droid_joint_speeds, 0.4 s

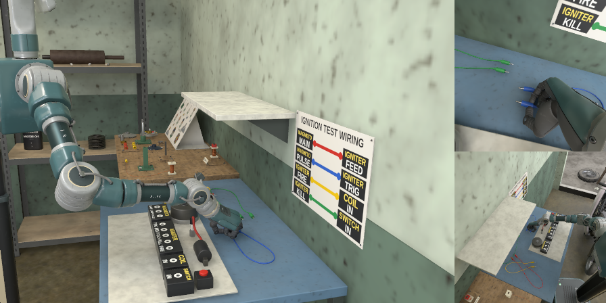R joints -6 50 1 84 55 -39 29, 502 -449 -4, 18 34 -92, 87 -48 0, 1, tips 18 35 106, 19 57 107, 7 44 68, -9 40 61, -21 40 55. Torso joints 756. Base. Camera -232 -1448 584, 57 78 -25, 81 -59 2

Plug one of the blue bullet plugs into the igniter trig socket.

[-0.05, 0.07, 0.05, 0.15, -0.07, -0.08, 0.08, 1.00, 0.000, 0.005, -0.003, 0.001, -0.007, -0.004, 0.000, 0.000, -0.007, -0.002, 0.002, -0.007, -0.002, 0.002, -0.006, 0.000, 0.000, 0.000, 0.000]
